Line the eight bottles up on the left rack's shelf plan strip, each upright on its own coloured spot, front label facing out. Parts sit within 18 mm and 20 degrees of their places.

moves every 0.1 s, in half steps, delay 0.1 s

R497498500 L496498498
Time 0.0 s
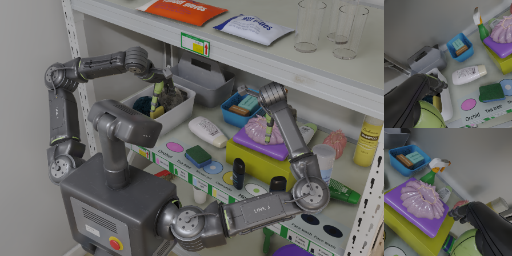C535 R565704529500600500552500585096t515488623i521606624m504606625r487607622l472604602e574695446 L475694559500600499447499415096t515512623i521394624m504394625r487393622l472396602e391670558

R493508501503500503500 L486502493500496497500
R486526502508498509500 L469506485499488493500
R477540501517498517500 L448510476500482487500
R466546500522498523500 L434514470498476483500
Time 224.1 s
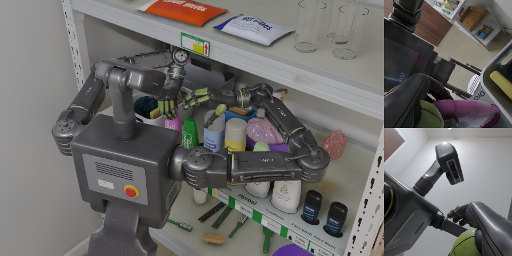C535 R502692533424564488437423489092t515493625i521601626m504601626r488600622l473601604e583697479 L480728591520597484567498575024t515472624i521433626m504433625r488438622l472437609e419687597

L502506495
L498508497
L495508498
L496508500
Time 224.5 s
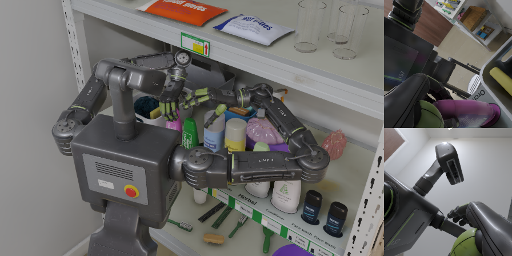C535 R503692533424564488437423489092t515493625i521601626m504601626r488600622l473601604e583697479 L481731590520597483567499574024t515472624i521433626m504433625r488438622l472437609e419688597

L497508499
L499508498
L497496499
hold
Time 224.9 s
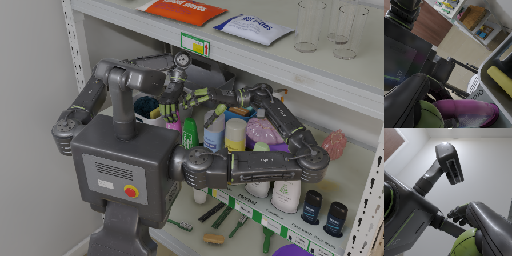C535 R502692532424564488437423489092t515493625i521601626m504601626r488600622l473601604e583697479 L481732590520597483567499574024t515472624i521433626m504433625r488438622l472437609e419689597

hold
hold
hold
hold
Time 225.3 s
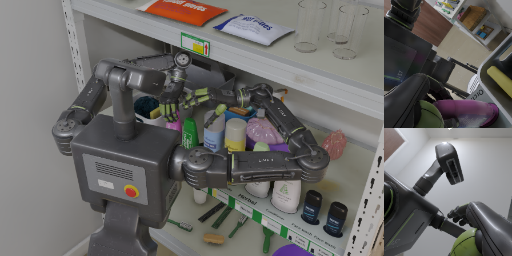C535 R502692533424564488437423489092t515493625i521601626m504601626r488600622l473601604e583697479 L481732591520597483567499574024t515472624i521433626m504433625r488438622l472437609e419689597

L496498498t501474491i500516495m500507498r500504498
Lt500490497i500506498m500503499r500502499
Lt500501500i500499500m500499500r500499500l500499500
Lt500503500i499497500m500497500r500497500l500497500
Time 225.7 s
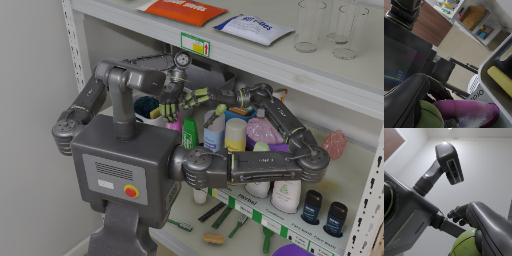C535 R502692533424564488437423489092t515493625i521601626m504601626r488600622l473601604e583697479 L481732590520597483567499574026t515474624i521432626m504432625r487437621l472437609e419689597

Lt500504500i500495500m500495500r500495500l500494500
Lt500512500i500488500m500488500r500488500l500486500
Lt500510500i500492500m500492500r501489500l500486500
Lt500506500m500496500r500489500
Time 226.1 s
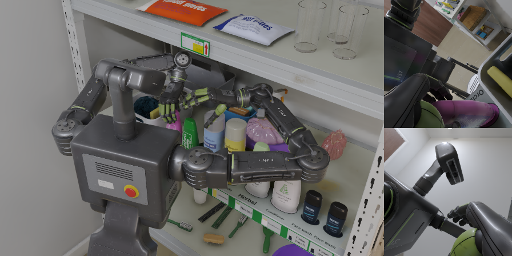C535 R502692533424564488437423489092t515493625i521601626m504601626r488600622l473601604e583697479 L481732590520597483567499574047t515484624i521422626m504422625r488426622l472423610e419689597

Lt500501500r500495500
Lt500499500i500501500
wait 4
L495498498
hold
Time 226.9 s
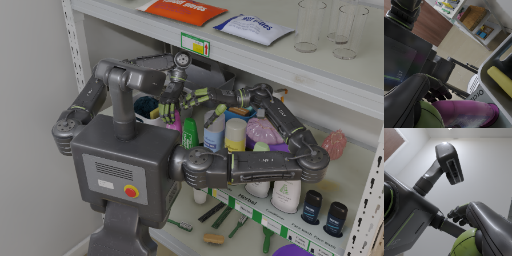C535 R502692533424564488437423489092t515493625i521601626m504601626r488600622l473601604e583697479 L481732590520597483567499574047t515484624i521423626m504422625r488421622l472420609e419689597

hold
L497498499
hold
L497496499
L493480499
L488460502501500497500
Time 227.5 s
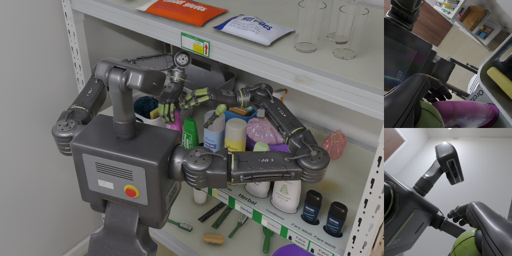C535 R502692533424564488437423489092t515493625i521601626m504601626r488600622l473601604e583697479 L481731591520597483567499574047t515484624i521423626m504422625r488421622l472420609e419689597

L485440506502498496500e489456493
L484428509502496496500e489434485
L495438507506486485500e473442488
L503460505509476474500e455468498
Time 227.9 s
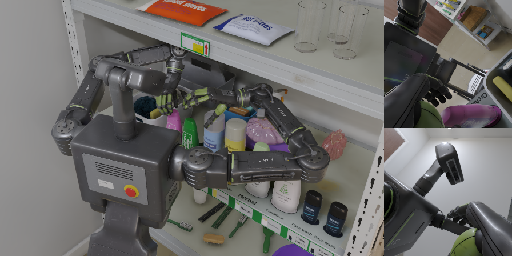C535 R502692533424564488437423489092t515493625i521601626m504601626r488600622l473601604e583697479 L479719592523596485565496576047t515484624i521423626m504422625r488421622l472420609e415678595

L479488500506480485500e445492504
L446510498502490503500e448502506
L438522496499498514500
L450522496498502517500
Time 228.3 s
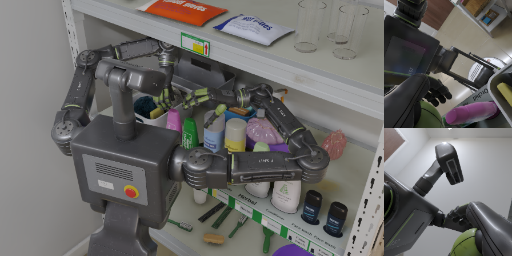C535 R502691533424564488437423489092t515493625i521601626m504601626r488600622l473601604e583697479 L473717593530595492555489583047t515484624i521423626m504422625r488421622l472420609e403677596

L471516498
L489504497498502505500
L496498498
L499498498500500500500
